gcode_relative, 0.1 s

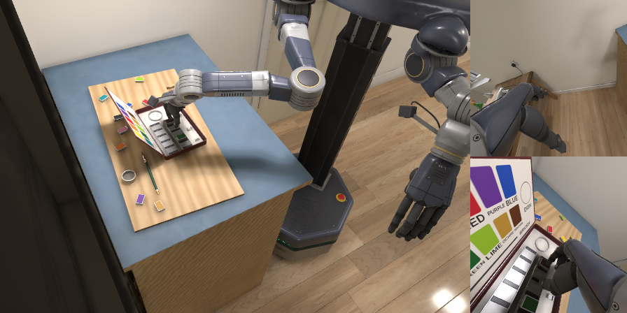R 441 -401 43, 3 4 -100, -46 -89 -5, 15, tips 15 25 124, 15 66 124, 6 44 74, -10 40 66, -21 39 59. L 536 283 246, 0 0 -100, -100 0 0, 96, tips 15 12 123, 21 -106 124, 4 -106 125, -13 -107 122, -28 -104 102. Base. Camera 1093 145 877, -58 -28 -76, -51 86 8

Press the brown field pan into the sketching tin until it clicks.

T1 G91 G1 X0.1 Y-0.3 Z5.7 A0.0 B0.0 C0.0 S16.8
T2 G91 G1 X0.3 Y-0.1 Z-0.1
